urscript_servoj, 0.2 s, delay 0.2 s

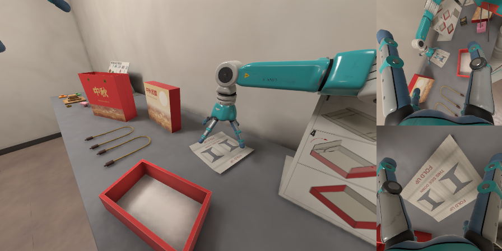R joints 59 30 -57 68 -115 87 16, 538 -186 57, 0 1 -100, -88 -47 0, 126, tips 0 -91 112, 98 0 107, 0 89 113, -98 0 107. L joints 50 51 -11 107 -67 86 -114, 419 165 403, -2 -84 -55, -99 -4 10, 126, tips 0 73 123, 95 0 110, 0 -73 123, -96 0 109. Torso joints 558. Base. Head -8 29. Camera 166 -12 318, 86 -12 -49, -14 -99 0
servoj([1.0312, 0.5269, -0.9972, 1.1894, -2.0100, 1.5106, 0.2782]) # right
rq_move(0) # right
set_thumb([0.000, -0.091, 0.112]) # right
set_index([0.098, 0.000, 0.107]) # right
set_middle([0.000, 0.089, 0.113]) # right
set_ring([-0.098, 0.000, 0.107]) # right
servoj([0.8704, 0.8815, -0.1945, 1.8704, -1.1712, 1.5012, -1.9927]) # left
rq_move(0) # left
set_thumb([0.000, 0.073, 0.123]) # left
set_index([0.095, 0.000, 0.110]) # left
set_middle([0.000, -0.073, 0.123]) # left
set_ring([-0.096, 0.000, 0.109]) # left
set_torso([0.558])
set_base([0.000, 0.000, 0.0000])
set_head([-0.1379, 0.5114])

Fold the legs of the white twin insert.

servoj([0.9829, 0.5233, -1.0192, 1.2017, -2.0372, 1.4660, 0.2982]) # right
set_index([0.099, 0.000, 0.106]) # right
set_ring([-0.099, 0.000, 0.106]) # right
set_index([0.097, 0.000, 0.108]) # left
set_ring([-0.097, 0.000, 0.108]) # left
set_base([0.000, 0.000, 0.0005])
